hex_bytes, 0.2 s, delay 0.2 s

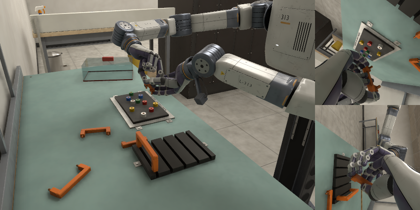R -28 300 768, -3 71 -70, 96 -18 -23, 7, tips 15 36 123, 24 58 126, 7 58 125, -9 40 60, -21 40 54. L -19 309 757, -95 19 24, -31 -67 -68, 67, tips 15 -5 125, 21 -87 125, 4 -87 125, -12 -80 122, -27 -82 109. Base. Camera 470, 0 44 90, 100 1 0

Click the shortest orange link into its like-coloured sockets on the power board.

85F7C57DC83F84C879FFF8008008008008008008008008008008008008008008008018017BD8008008000007FF8587F38017B58037FF7A280280078F8007FF7B27DA800800800
